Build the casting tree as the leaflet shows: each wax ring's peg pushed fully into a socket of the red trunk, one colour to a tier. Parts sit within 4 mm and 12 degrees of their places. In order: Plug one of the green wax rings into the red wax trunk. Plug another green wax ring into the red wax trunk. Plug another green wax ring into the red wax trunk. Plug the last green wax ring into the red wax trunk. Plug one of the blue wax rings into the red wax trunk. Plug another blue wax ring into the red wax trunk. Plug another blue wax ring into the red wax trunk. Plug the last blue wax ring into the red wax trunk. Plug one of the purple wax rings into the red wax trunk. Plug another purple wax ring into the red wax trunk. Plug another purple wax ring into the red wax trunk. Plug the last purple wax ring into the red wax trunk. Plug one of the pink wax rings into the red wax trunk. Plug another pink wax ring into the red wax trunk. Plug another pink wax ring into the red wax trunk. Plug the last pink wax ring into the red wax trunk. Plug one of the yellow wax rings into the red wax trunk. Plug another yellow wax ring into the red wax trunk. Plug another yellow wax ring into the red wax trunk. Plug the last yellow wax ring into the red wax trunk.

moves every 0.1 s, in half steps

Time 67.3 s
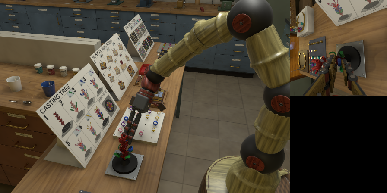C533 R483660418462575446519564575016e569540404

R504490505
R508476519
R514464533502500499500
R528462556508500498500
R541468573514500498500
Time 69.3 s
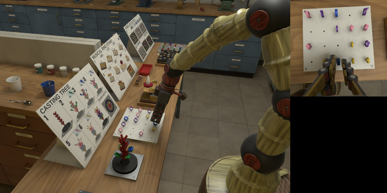C533 R513672467476597506523499597016e580538400

hold
R501504497
R501510497
R501514497
R501514497
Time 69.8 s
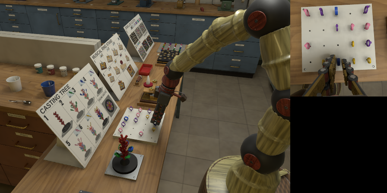C533 R513674467476597506523499597016e579539401

R501510497
R501504497
hold
R502498499500500500484
hold
hold
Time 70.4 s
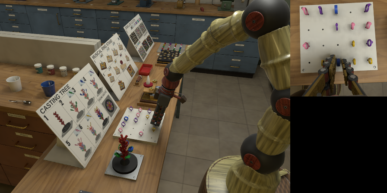C533 R513676467476597506523499597016e578539402

hold
hold
hold
hold
hold
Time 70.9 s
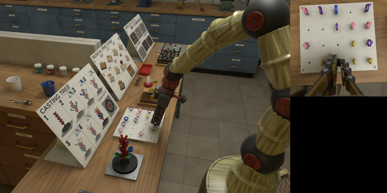C533 R513676467476597506523499597008e578539402

hold
hold
hold
hold
R501492497
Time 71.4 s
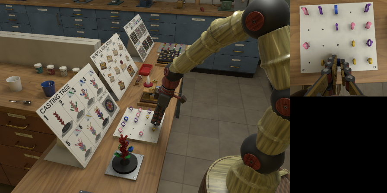C533 R513676467476597506523499597007e578539402

R501486497
R501472497
R498460494500498500500
R485442484501494496500
R469434468500488492500
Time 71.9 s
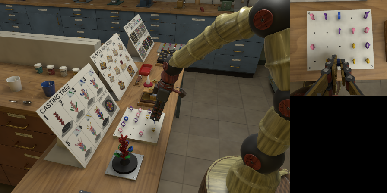C533 R511666465478597506521499598007e581537398

R447432451495476485500
R429436440492462480500
R422444436487446473500
R422454438482434468500
R428464443475428468500
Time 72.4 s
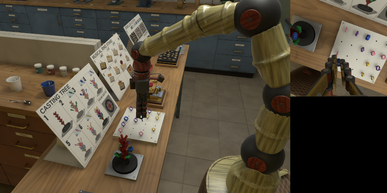C533 R493652450501600492479508597007e571537399

R432468448470428471500
R437472450465430475500
R438476450461430476500
R437480444457432478500
R434484437454436481500
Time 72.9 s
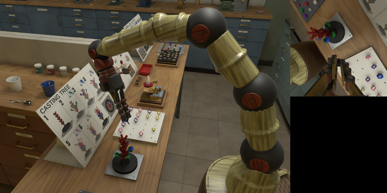C533 R476646437534590473433543561007e543548409

R435492426454444485500
R443504417457454488500
R463524413466468492500
R483538417475478495500
R503544436485488498500
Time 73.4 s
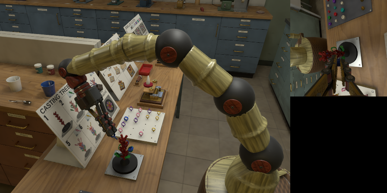C533 R465650418552577464425562523007e523562408

R512540459492494500500
R513526481
R510514493
hold
hold
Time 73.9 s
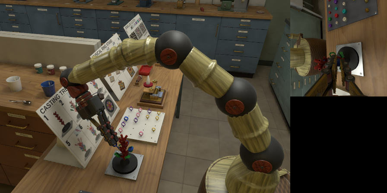C533 R467657412553576462424562519007e522563407

hold
R503498501
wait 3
R503498503
hold
hold
R504496499
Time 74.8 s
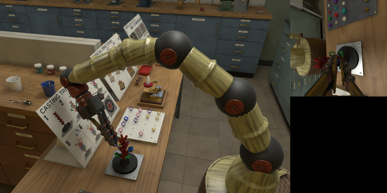C533 R467657413553576462424562519007e522563407

hold
hold
R504498499
R506500498
R506502500
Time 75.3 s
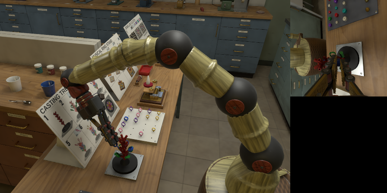C533 R468657413553576462424562519007e522562407

R506502500
R506502500
R506502498
hold
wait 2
R506500500
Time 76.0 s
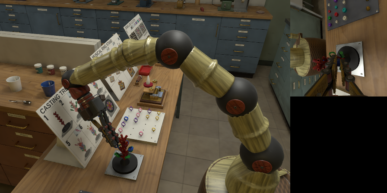C533 R469658412553576462424562519007e522562407

R510506499
R512508498
R510506499
hold
R506500500
hold
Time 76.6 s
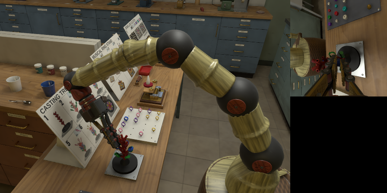C533 R470660412553576462424562519007e523562407

hold
R504498501500500500510
R503498501500500500509
hold
hold
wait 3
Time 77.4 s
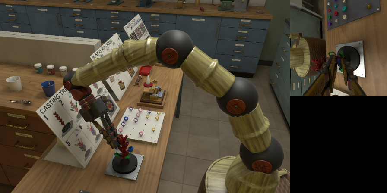C533 R470660412553576462424562519016e523562407

hold
R500494500
R496488501
R486474509
R479464521503502501500
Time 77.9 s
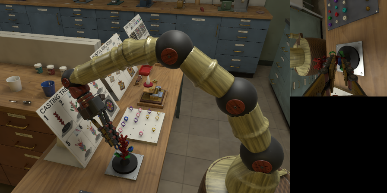C533 R468658413553576462424562519016e522562407

R476458545509508501500
R481460569516516504500
R494470590528530508500
R510482600539544511500
R518492593546556515500
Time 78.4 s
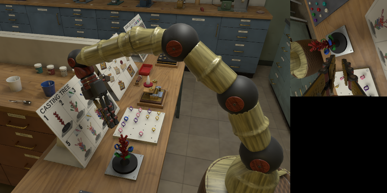C533 R465650434539587469430550551016e527559412

R521500581548562519500
R522506571544566522500
R522510564541568523500
R521512562535570527500
R522516564530572530500
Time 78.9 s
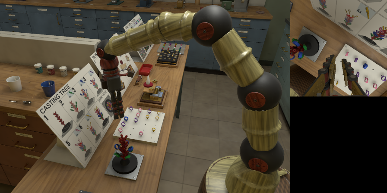C533 R470653452506599488470514594016e547547410

R526522571525572532500
R526530578520568531500
R524544585515558529500
R522556583510546524500
R517562562505530517500
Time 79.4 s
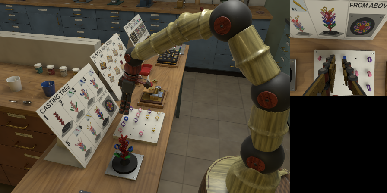C533 R476664472479598504519500598016e559544410

R512558538504516511500
R506540513
R504522501503502501500
hold
hold
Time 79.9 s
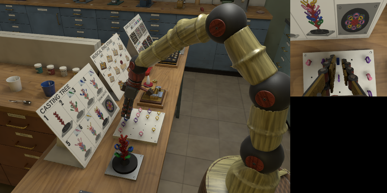C533 R477672476476597506524500597016e558546414

hold
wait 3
R501496496
hold
R501496496
hold
